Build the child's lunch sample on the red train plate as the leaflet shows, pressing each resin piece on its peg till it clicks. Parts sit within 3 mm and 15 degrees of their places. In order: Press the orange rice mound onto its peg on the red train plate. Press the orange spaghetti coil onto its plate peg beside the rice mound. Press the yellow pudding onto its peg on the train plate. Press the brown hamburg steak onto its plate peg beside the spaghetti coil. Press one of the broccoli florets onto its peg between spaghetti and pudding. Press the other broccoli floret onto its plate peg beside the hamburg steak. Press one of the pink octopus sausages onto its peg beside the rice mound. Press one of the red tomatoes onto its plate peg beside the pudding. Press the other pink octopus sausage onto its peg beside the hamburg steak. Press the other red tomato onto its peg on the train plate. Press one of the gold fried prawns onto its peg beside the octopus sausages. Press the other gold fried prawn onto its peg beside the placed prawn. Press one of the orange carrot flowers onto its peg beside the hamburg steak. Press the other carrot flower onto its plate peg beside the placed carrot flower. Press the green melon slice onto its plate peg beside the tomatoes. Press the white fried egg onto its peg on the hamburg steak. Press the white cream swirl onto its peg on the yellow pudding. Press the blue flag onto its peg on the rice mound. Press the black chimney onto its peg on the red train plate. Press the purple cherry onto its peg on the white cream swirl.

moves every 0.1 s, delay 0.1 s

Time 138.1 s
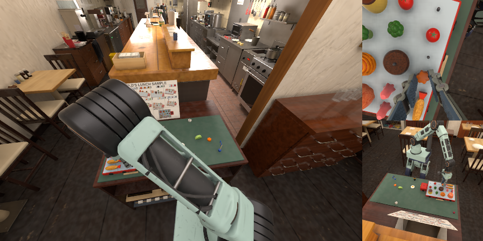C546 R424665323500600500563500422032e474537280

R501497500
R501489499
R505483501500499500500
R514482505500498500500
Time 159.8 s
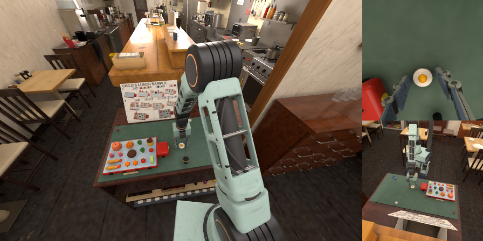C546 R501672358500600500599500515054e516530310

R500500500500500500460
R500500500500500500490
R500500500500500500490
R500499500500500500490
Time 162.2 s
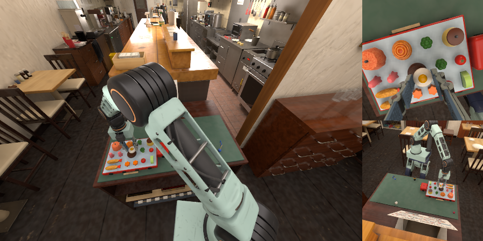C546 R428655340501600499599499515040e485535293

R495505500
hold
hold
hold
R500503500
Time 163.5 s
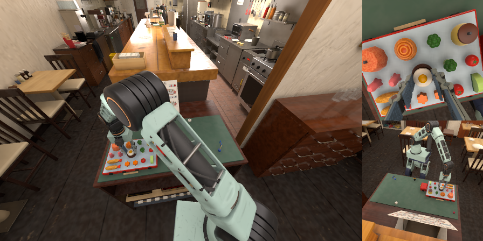C546 R425661340500600500599500515040e480540295

hold
R500509500
R500504500
R500500500
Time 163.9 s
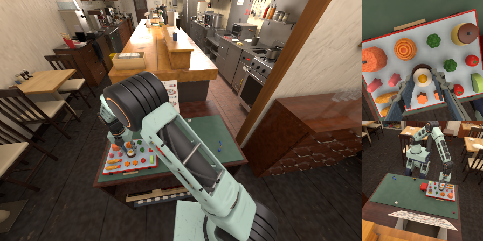C546 R425661340500600500599500515040e480540295

R500497500
hold
R500496500
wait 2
R500496500500500500510
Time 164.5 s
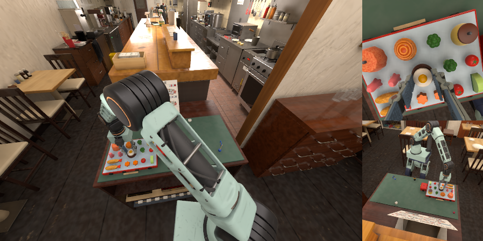C546 R426661339500600500599500515040e481539294

R500496500500500500509
hold
hold
R500498500
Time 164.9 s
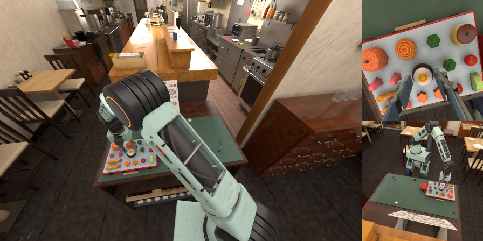C546 R426660339500600500599500515049e481539294

R500490499
R504483503
R511481509500500500497
R522484518
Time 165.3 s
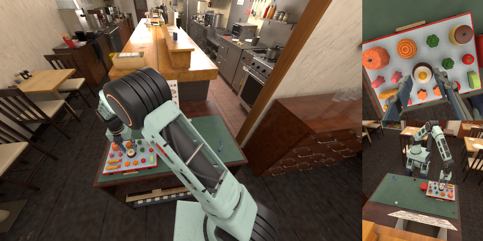C546 R426656340500600500599500515049e483537293

R533489528
R540493534
R542495535
R543496536
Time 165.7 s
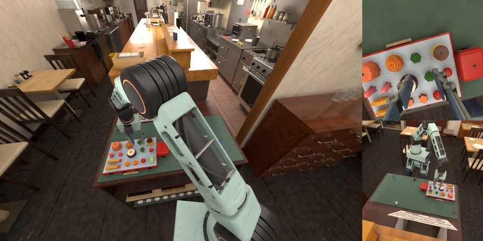C546 R439651351500600500599500515046e490533297

R543499536
R543500536
R542500536
R542500536500500500500
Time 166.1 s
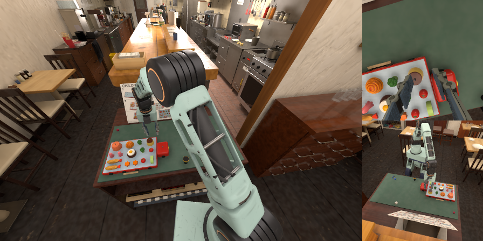C546 R458650367500600500599500515046e499533304

R542500536
R543500536
R542500535
R542501536
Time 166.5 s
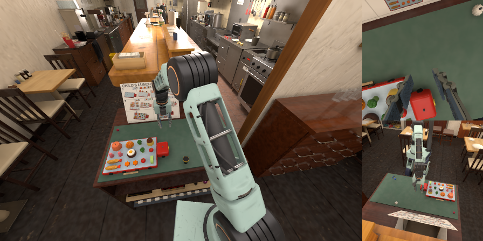C546 R477650382500600500599500515046e508536313

R542502536
R542503536
R542505536
R542508535
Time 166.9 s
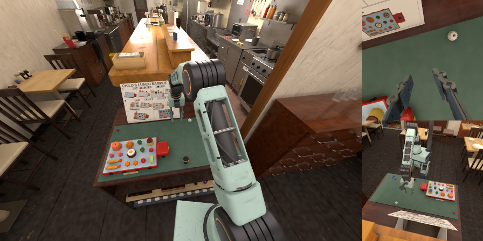C546 R495650398500600500599500515046e516543321

R541513534
R535519530
R528525524
R518525516
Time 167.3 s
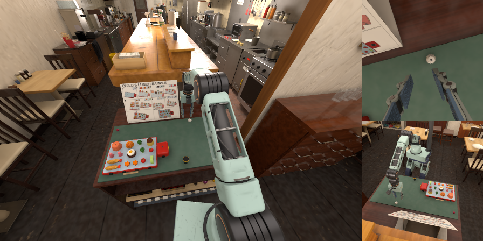C546 R513656413500600500599500515046e524556331

R509520508
R502512503
R500505501
hold
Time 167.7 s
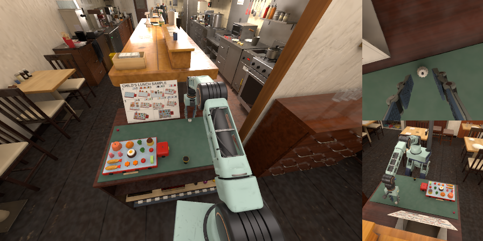C546 R518664417500600500599500515046e527564335

hold
hold
hold
R499508501
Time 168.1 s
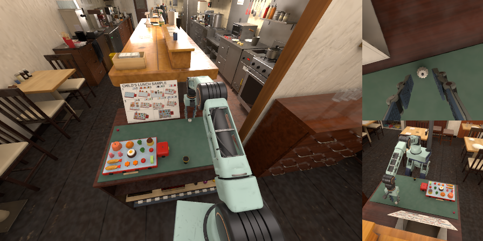C546 R518665417500600500599500515046e527564335

R499515501
R500517501
R500513500
R500508499
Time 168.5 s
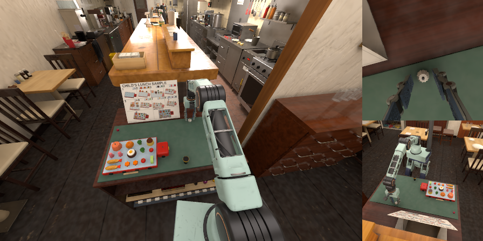C546 R518670417500600500599500515046e526567336

R500504500
hold
hold
R500500500500500500460
R500500500500500500460
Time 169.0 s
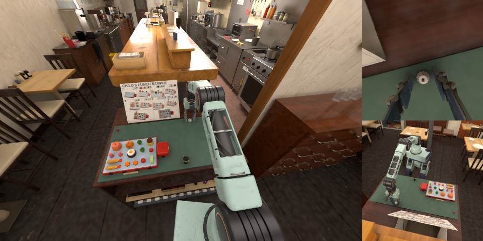C546 R518672417500600500599500515046e526569336

R500500500500500500460
R500500500500500500460
hold
hold
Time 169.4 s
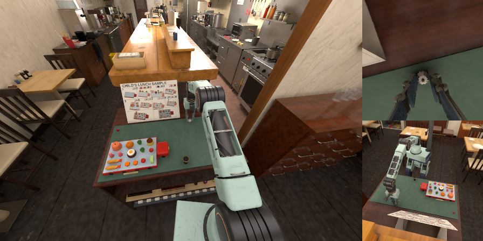C546 R518672418500600500599500515026e526568336

R500499500
R500493499
R498485498
R494475495
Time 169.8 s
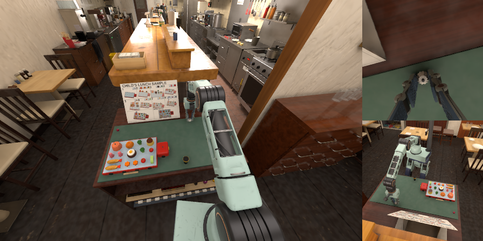C546 R518671417500600500599500515025e527568336

R489469491
R482468485
R476472479
R470478474
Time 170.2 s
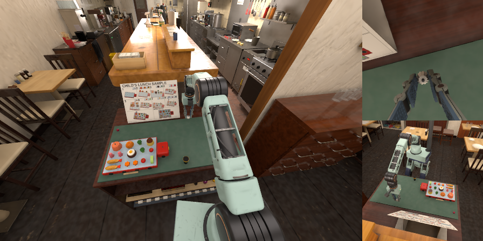C546 R513659413500600501599500515025e524557332

R466483470
R463488468
R461492467
R460496467
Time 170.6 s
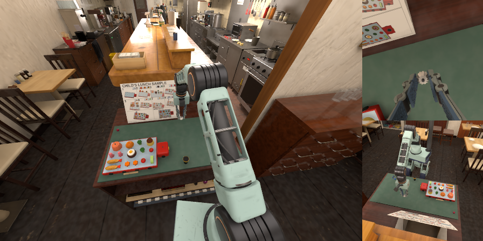C546 R499651401500600501599500515025e518544323

R460498467
R461499466
R461499466
R461500466
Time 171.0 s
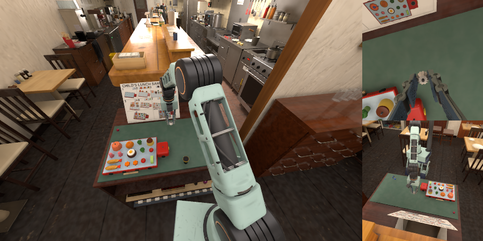C546 R481650386500600501599500515025e510537314

R461501467
R461502467
R461503467
R465505470
